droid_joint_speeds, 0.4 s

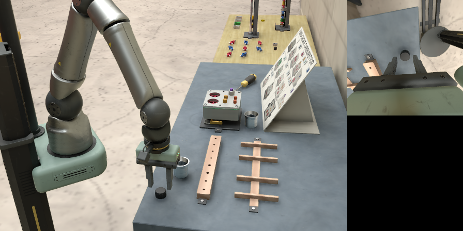R joints 48 20 -22 123 12 39 -126, 201 -376 43, 0 0 -100, -75 67 0, 44. Torso joints 478. Base. Camera -150 -1234 746, 37 80 -47, 90 -44 -4

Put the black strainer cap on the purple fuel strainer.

[0.04, 0.08, 0.04, 0.03, 0.06, -0.11, -0.05, 0.60, 0.000, 0.000, 0.000, 0.000]
